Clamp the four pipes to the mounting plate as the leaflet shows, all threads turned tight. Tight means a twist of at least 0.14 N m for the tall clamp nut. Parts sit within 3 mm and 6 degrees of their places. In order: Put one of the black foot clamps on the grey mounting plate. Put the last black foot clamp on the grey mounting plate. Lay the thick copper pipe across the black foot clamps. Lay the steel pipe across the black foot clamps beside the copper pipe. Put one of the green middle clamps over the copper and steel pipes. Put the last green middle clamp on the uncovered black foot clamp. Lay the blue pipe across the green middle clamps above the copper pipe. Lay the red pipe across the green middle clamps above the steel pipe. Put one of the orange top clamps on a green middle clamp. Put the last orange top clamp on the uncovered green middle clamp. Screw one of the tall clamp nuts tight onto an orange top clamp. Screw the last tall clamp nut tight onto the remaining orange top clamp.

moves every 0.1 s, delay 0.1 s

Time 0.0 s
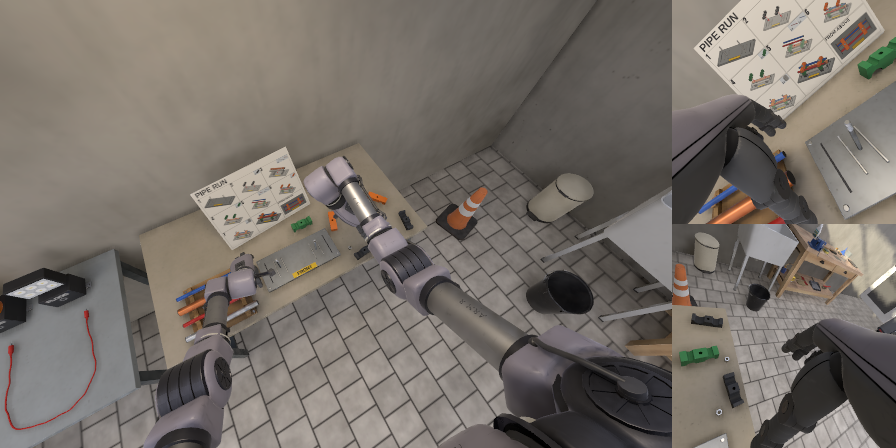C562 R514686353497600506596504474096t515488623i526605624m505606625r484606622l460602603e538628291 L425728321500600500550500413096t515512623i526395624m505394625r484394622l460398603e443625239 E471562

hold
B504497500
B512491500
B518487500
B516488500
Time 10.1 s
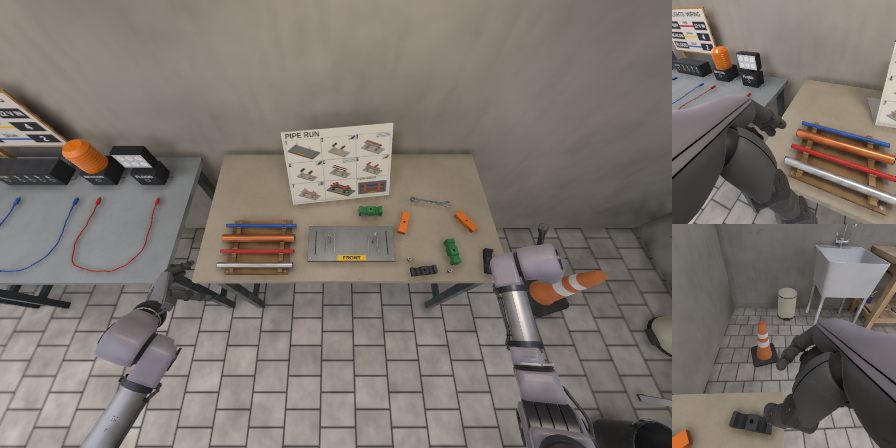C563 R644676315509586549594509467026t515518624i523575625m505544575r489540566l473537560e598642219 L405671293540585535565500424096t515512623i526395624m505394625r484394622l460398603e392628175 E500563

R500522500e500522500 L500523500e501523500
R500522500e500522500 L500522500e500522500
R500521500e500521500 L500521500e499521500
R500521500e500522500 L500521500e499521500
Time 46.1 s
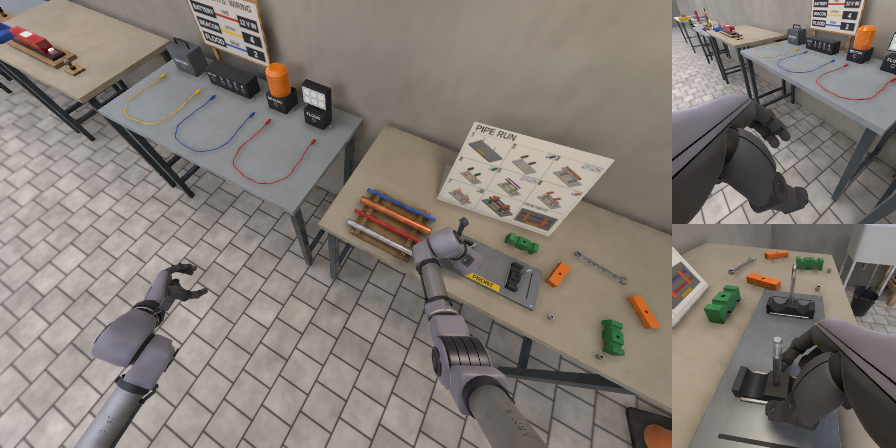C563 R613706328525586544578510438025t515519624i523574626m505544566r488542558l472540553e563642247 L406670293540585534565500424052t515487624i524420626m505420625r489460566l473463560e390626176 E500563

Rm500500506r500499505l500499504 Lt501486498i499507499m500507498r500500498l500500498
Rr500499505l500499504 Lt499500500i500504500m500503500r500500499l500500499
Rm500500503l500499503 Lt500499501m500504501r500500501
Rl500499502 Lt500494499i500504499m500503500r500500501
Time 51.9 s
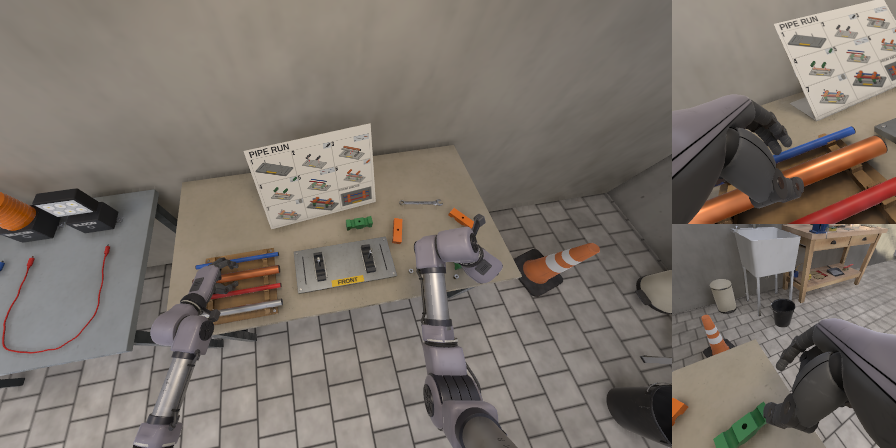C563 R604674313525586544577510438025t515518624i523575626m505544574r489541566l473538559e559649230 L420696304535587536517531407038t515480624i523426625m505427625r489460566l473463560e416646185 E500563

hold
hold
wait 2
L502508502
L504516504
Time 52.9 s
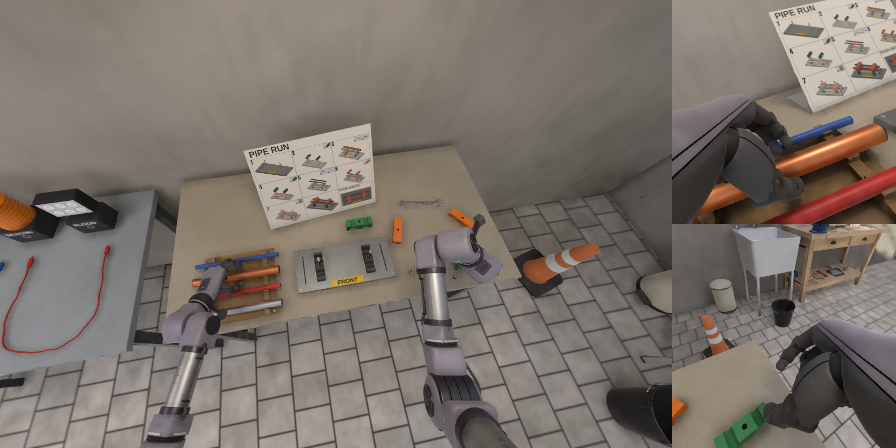C563 R604674313525586544577510438025t515518624i523575626m505544574r489541566l473538559e559649230 L422703306535587536517531407038t515480624i523426625m505427625r489460566l473463560e420648189 E500563

hold
L500501500
hold
hold
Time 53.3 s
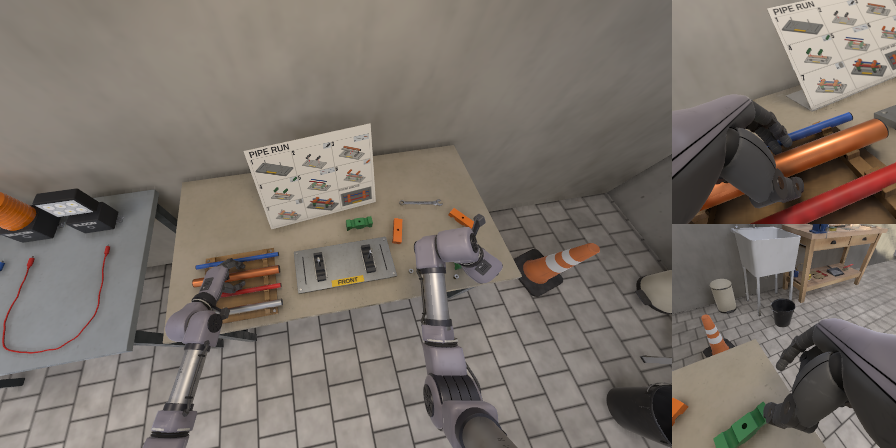C563 R604674313525586544578510438025t515518624i523575626m505544574r489541566l473538559e559649230 L422705307535587536517531407038t515480624i523426625m505427625r489460566l473463560e421648190 E500563

Lt500498500i500502500m500501500
Lt500494500i500505500m500504500
Lm500504500
Lt500495500i500505500m500504500
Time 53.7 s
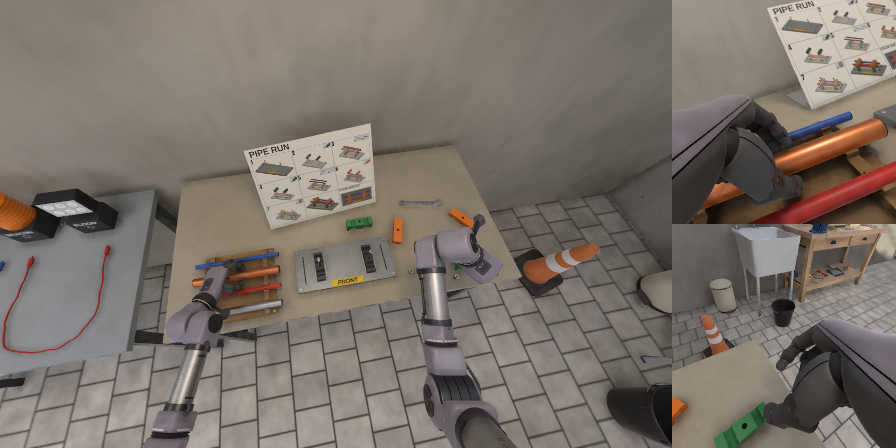C563 R604674313525586544578510438025t515518624i523575626m505544574r489541566l473538559e559649230 L422705306535587535517531407030t515475624i522431625m505430625r489460566l473463560e421648190 E500563

Lt500496500i500505500m500504500
Lt500496500i500505500m500504500
Lt500501500i500501500m500505500
Lt500495499i500503499m500502499
L500500500t501484496i499508498m500505498r500500498l500500498
Lt502475491i499512496m500509495r500500497
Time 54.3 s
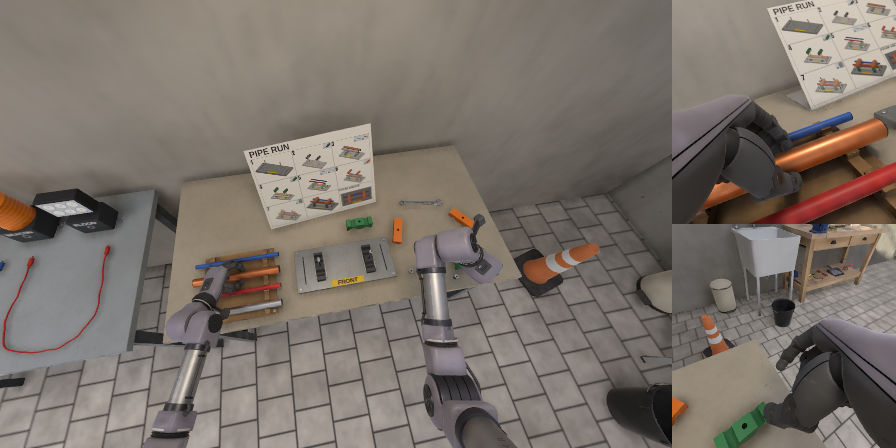C563 R604674313525586544578510438025t515518624i523575626m505544574r489541566l473538559e559649230 L422705306535587535517531407024t515473625i522434625m505434625r489460566l473463560e421648190 E500563

L500498500t503473490i499514495m500511495r500500497l500500497
L500489500i499515495m500512495r500500497
L500477500500499500500r500500497l500500498
L500463500500496500500r500500497l500500498
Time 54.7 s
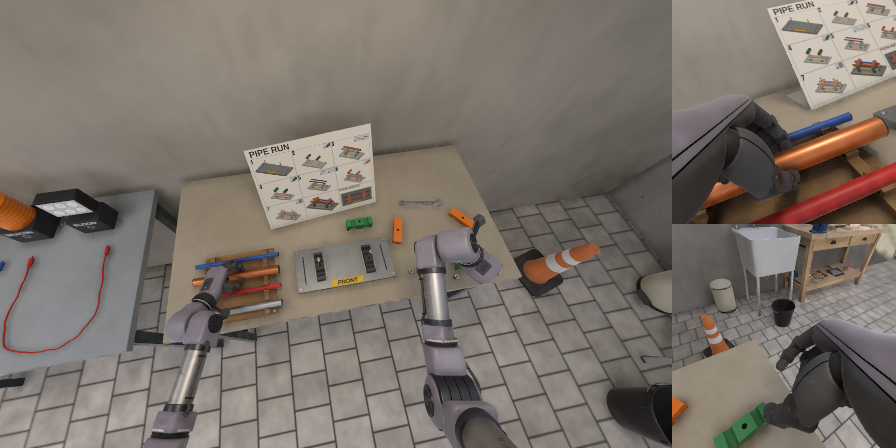C563 R604674313525586544578510438025t515518624i523575626m505544574r489541566l473538559e559649230 L422702306535587535517531407021t515471624i522435625m505435625r489460562l473462556e420648188 E500563

L500452500500493500500r500500497l500500498
L502452500500491500500
L505455501500490500500r500499497l500499498
L512470502500492500500
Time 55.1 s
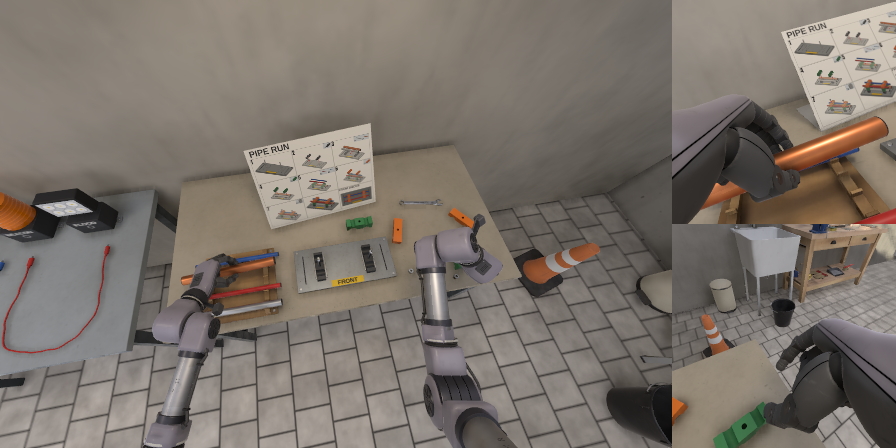C563 R604674313525586544578510438025t515518624i523575626m505544574r489541566l473538559e559649230 L422686306532587538525531408021t515471624i522435625m505435625r489460559l473462554e420647185 E500563

L517480504500494500500
L513491503500496500500r500499499l500499498
hold
hold
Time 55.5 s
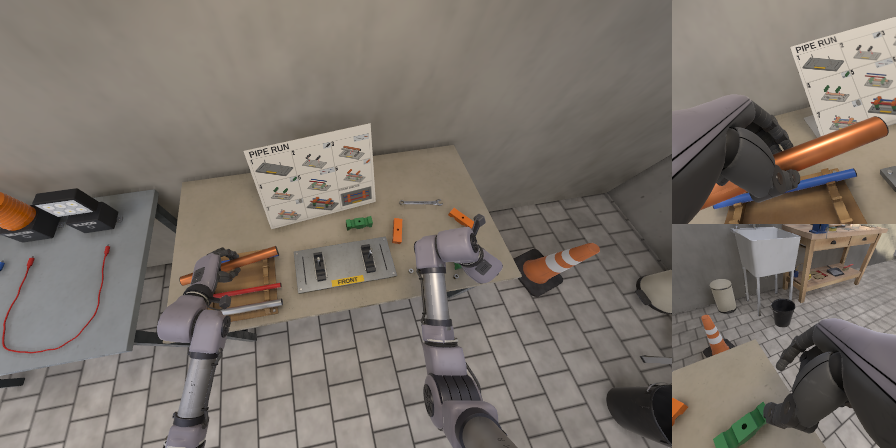C563 R604674313525586544578510438025t515518624i523575626m505544574r489541566l473538559e559649230 L427677307528587541534531411021t515471624i522435625m505435625r488458556l473461552e430650185 E500563

hold
hold
hold
L500501500
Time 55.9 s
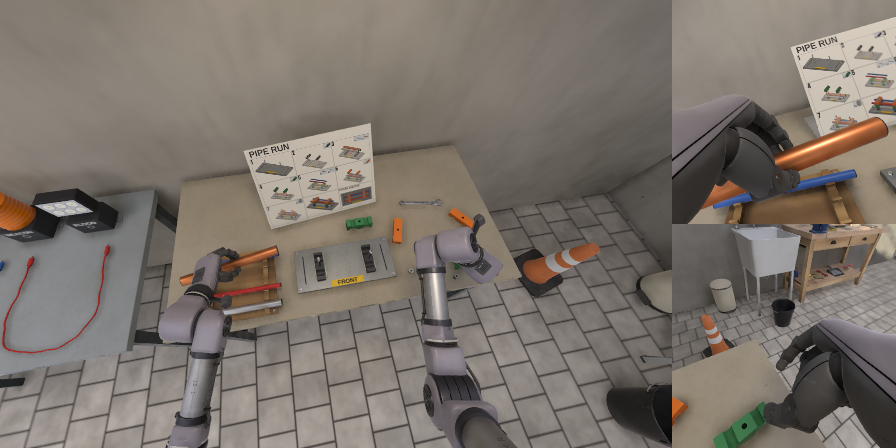C563 R604674313525586544578510438025t515518624i523575626m505544574r489541566l473538559e559649230 L427677307528587541534531411021t515471624i522435625m505435625r488458556l472461551e430650185 E500563

hold
hold
hold
hold
B500493497
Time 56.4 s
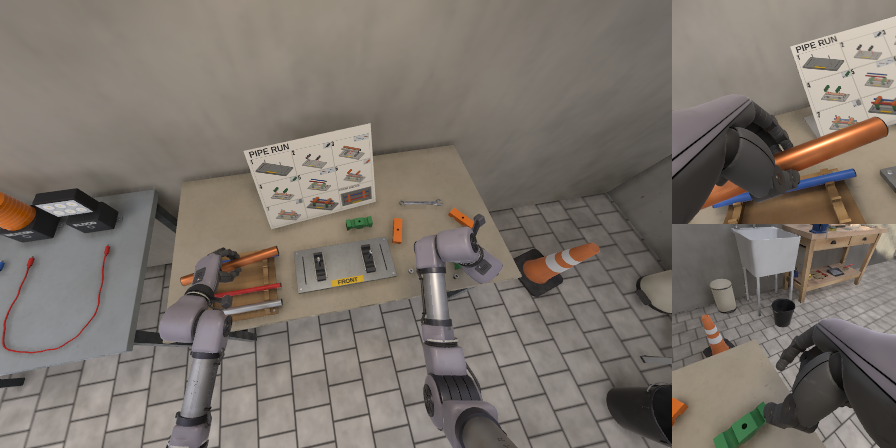C563 R604674313525586544578510438025t515518624i523575626m505544574r489541566l473538559e559649230 L427677307528587541534531411021t515471624i522435625m505435625r488458556l472461551e431650185 E500563

B501480491
L503500500 B502465484
B503453479
B503443474
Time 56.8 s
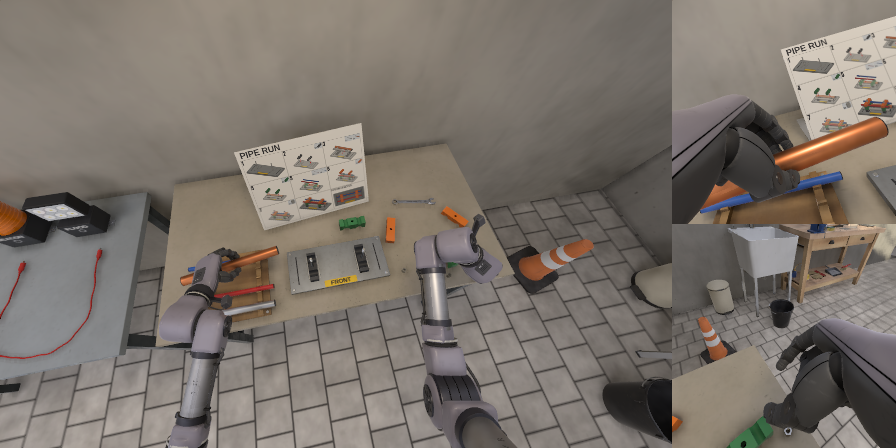C563 R604674312525586544577510437025t515518624i523575626m505544574r489541566l473538559e562649230 L427677307528587541534531411021t515471624i522435625m505435625r488458556l472461551e433650186 E500563

B503437471
B503434470
Lt505474491r500499500l500499500 B504436471
B503442474
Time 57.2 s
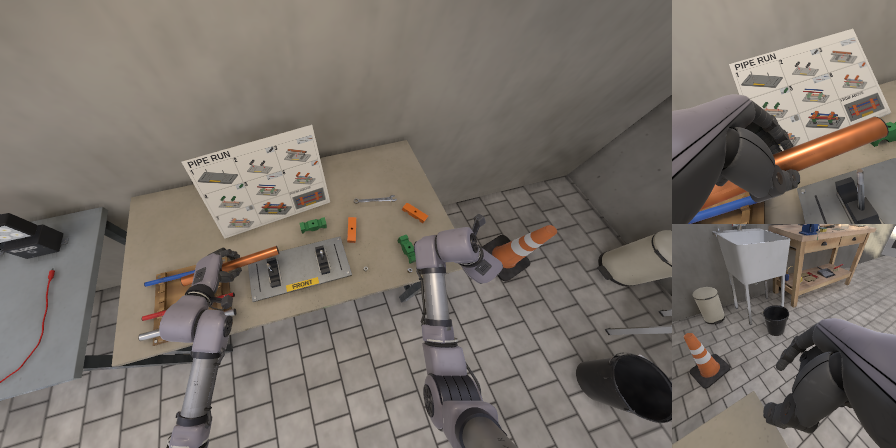C563 R604674313525586544578510438025t515518624i523575626m505544574r489541566l473538559e562649230 L427677307528587541534531411021t515471624i522435625m505435625r488458556l472461551e434650186 E500563

B503452478
B502464484
B501478490
hold
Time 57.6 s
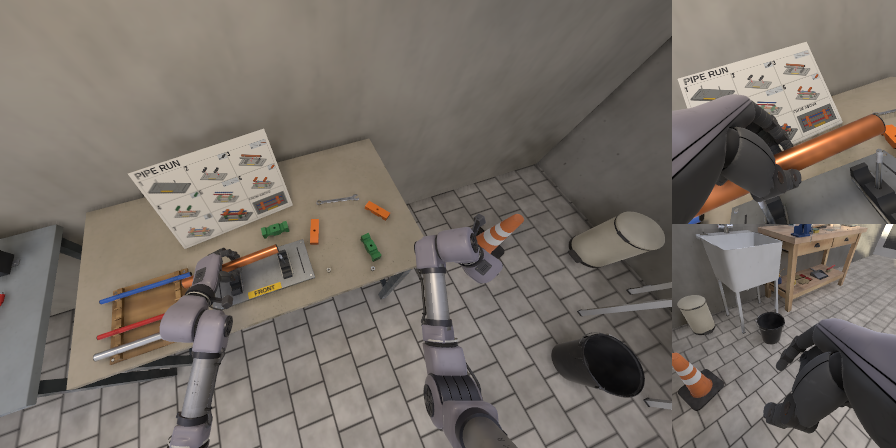C563 R604674313525586544578510438025t515518624i523575626m505544574r489541566l473538559e559649230 L428678307528587541534531411021t516471624i522435625m505436624r488457556l472460551e431650186 E500563

hold
hold
Lt502473490m500511496
hold
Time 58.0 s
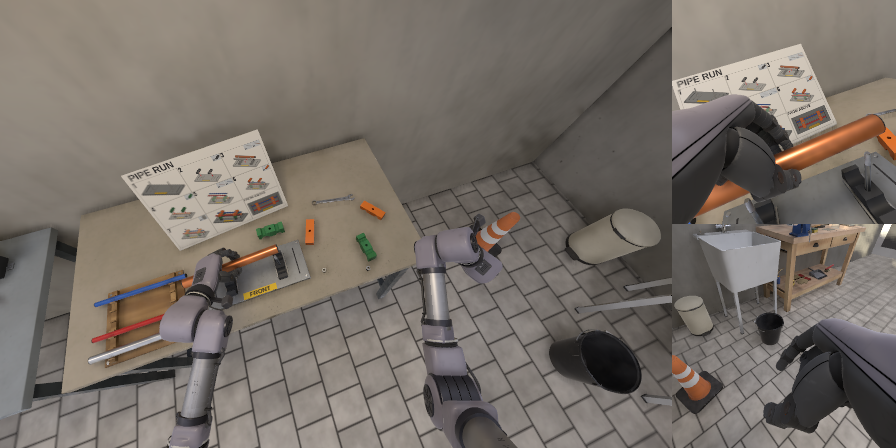C563 R604674312524587544578510438025t515518624i523575626m505544574r489541566l473538559e559649230 L427677307528587541534531411021t516471624i522435625m505436624r488457556l472460551e431650185 E500563

hold
hold
L505502506500501501500
L510506513
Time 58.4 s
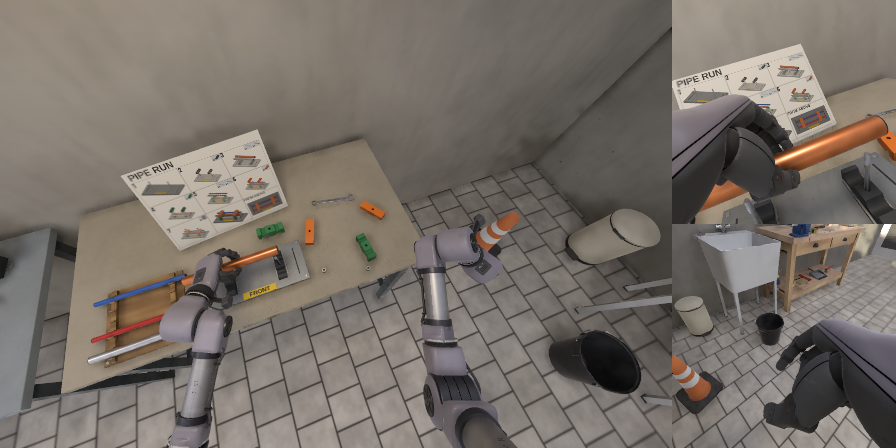C563 R604674313525586544578510438025t515518624i523575626m505544574r489541566l473538559e559649230 L427677308528587541534531411021t515471624i522435625m505435625r488457556l472460551e432650186 E500563

L514512519500502501500
L515519520499503502500
L511529515
L506536508
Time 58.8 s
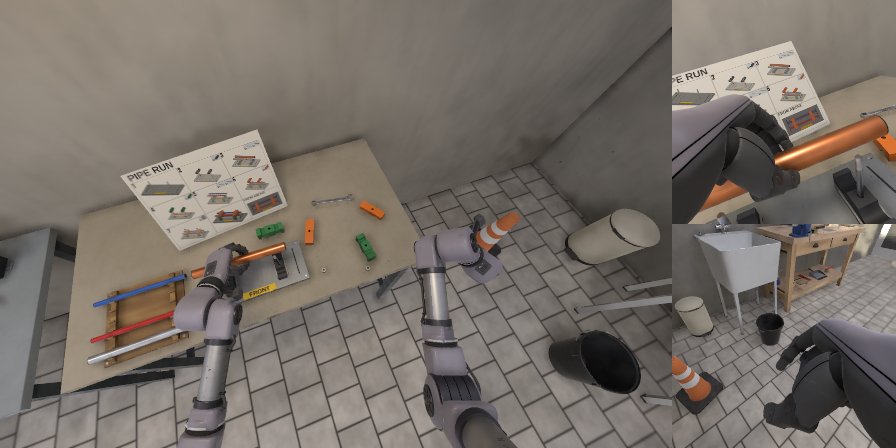C563 R604674313525586544577510438025t515518624i523575626m505544574r489541566l473538559e559649230 L433684315527588539530531410021t515471624i522435625m505435625r488457556l472460551e440652194 E500563

L501538501
L500535499
L500528500
L500521500
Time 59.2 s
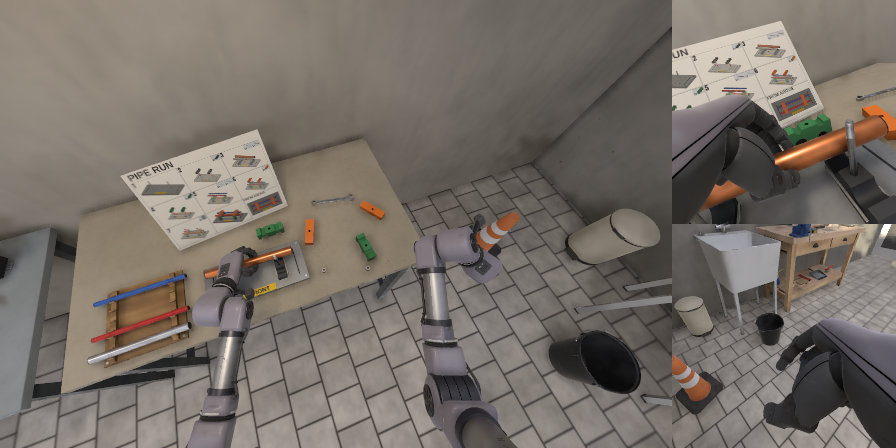C563 R604674312525586544577510438025t515518624i523575626m505544574r489541566l473538559e559649230 L434698316527588539530531410021t515471624i522435625m505435625r488457556l472460551e441653196 E500563

L499514500
L499508500
hold
hold
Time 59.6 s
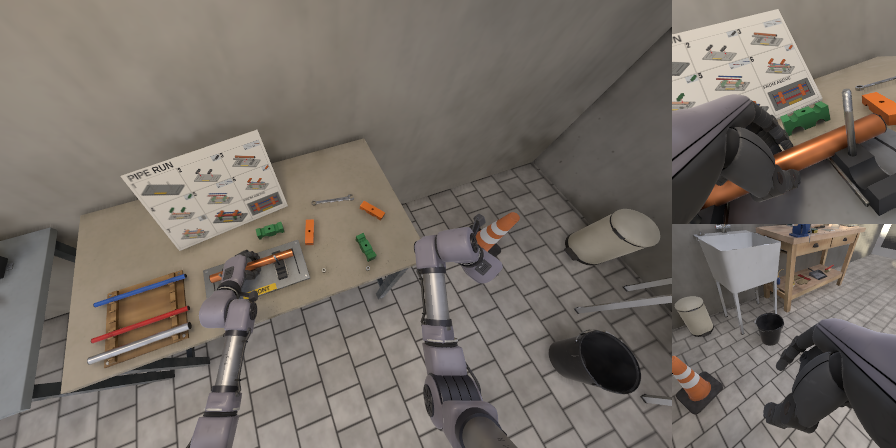C563 R604674313525586544578510438025t515518624i523575626m505544574r489541566l473538559e559649230 L434704316527588539530531410021t515471624i522434625m505435625r488457556l472460551e441653197 E500563

L500500499
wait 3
Lt502486496i499507498m500506497
Lt499500500i500501500m500501500
Lt500501500i500499500m500499500
L500501500
Lt500500499i500499500m500499500
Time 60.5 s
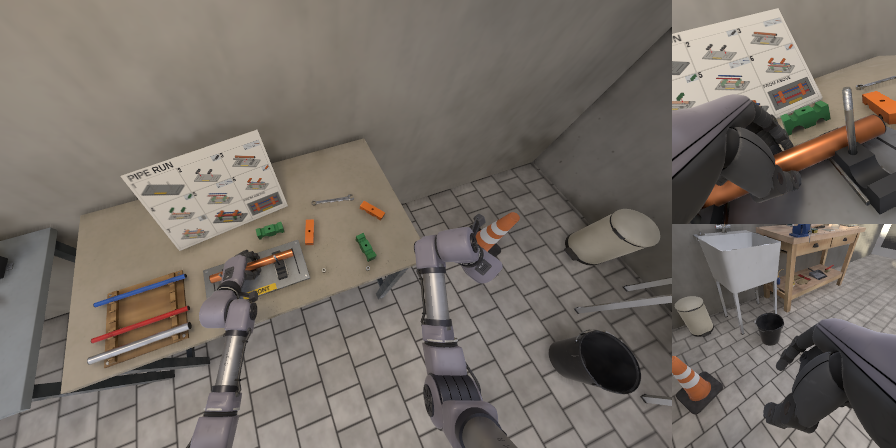C563 R604674313525586544577510438025t515518624i523575626m505544574r489541566l473538559e559649230 L434704316527588539530531410024t515473625i522433625m505434625r488457556l472460551e441653197 E500563

Lt500501500i500499500m500499500
Lt500505500i500495500m500495500
Lt500507500i501492500m500493500r500502504l500501504
Li501495500r500503506
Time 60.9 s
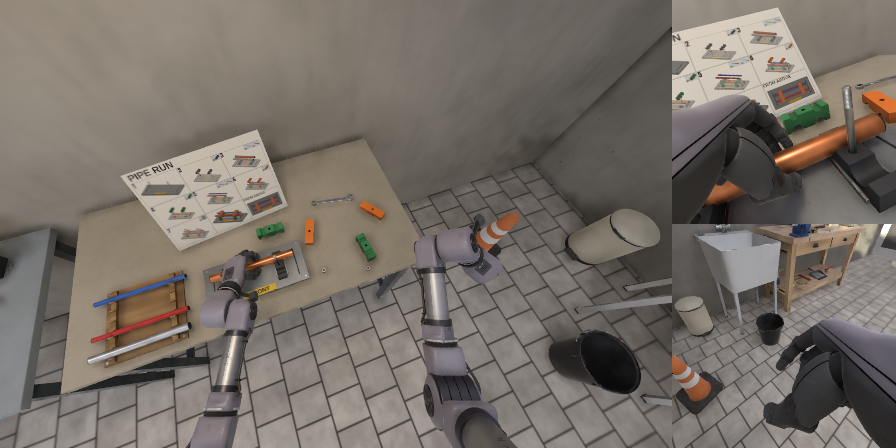C563 R604674313525586544578510438025t515518624i523575626m505544574r489541566l473538559e559649230 L434705316527588539530531410031t515476624i523429625m505430625r488457556l472460551e441653197 E500563

Li500499500r500502507l500501505
Lr500501505l500501504
Lr500500504l500501504
L500494500
